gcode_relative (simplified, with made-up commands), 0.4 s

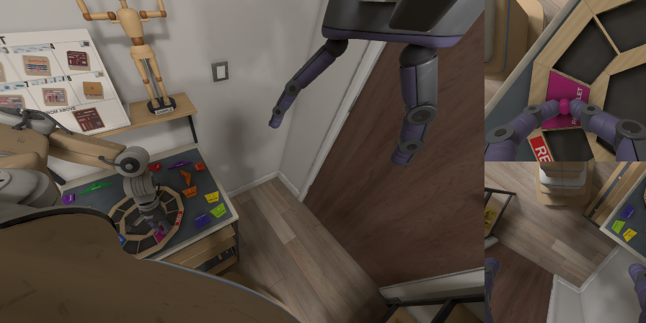R 283 24 530, 0 0 -100, 0 100 0, 126, tips 0 -74 146, 0 74 147. L 143 420 43, -18 -3 -98, -16 99 0, 7, tips 0 11 145, 0 -12 146. Base. Camera 86 42 651, 61 33 -72, 48 -88 0

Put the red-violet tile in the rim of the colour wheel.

T2 G91 G1 X3.3 Y1.3 Z10.6 A-0.1 B0.1 C0.5 S17.3
T2 M100 (thumb) 0.0 16.3 4.5
T2 M100 (index) 0.0 -20.7 6.5
